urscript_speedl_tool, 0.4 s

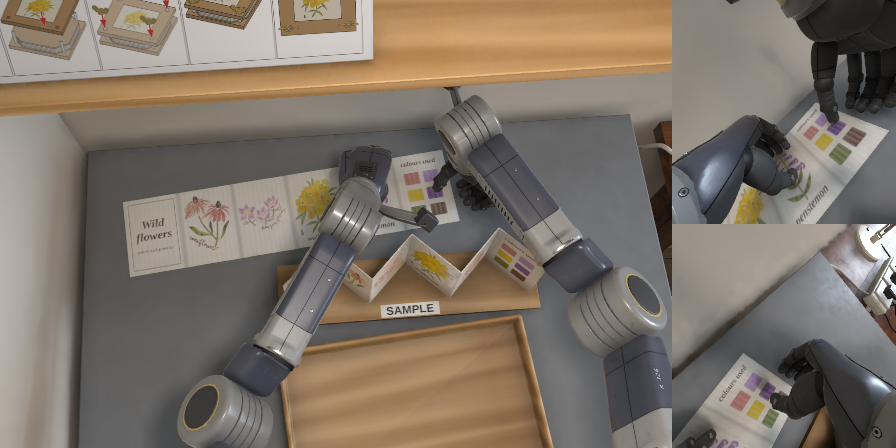R 186 1202 514, -42 90 -9, 89 43 18, 31, tips 15 24 124, 21 70 126, 4 70 125, -12 71 122, -28 73 109. L 67 1210 516, 7 99 12, -16 13 -98, 30, tips 15 -24 124, 21 -70 126, 4 -70 125, -12 -70 122, -28 -73 109. Base. Camera 1229, 0 94 35, 100 0 0

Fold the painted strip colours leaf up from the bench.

speedl(in_tool([-0.005, 0.001, 0.019, 0.00, 0.02, 0.05]), a=5) # right
rq_move(173) # right
set_thumb([0.000, 0.000, 0.000]) # right
set_index([0.001, 0.002, 0.001]) # right
set_middle([0.000, 0.000, 0.000]) # right
set_ring([0.000, 0.000, 0.000]) # right
set_little([0.000, 0.000, 0.000]) # right
speedl(in_tool([0.000, 0.000, 0.000, 0.00, 0.00, 0.00]), a=5) # left
rq_move(151) # left
set_thumb([0.000, 0.004, 0.000]) # left
set_index([0.000, 0.000, 0.000]) # left
set_middle([0.000, 0.000, 0.000]) # left
set_ring([0.000, 0.000, 0.000]) # left
set_little([0.000, 0.000, 0.000]) # left
set_base([0.000, 0.000, 0.000])
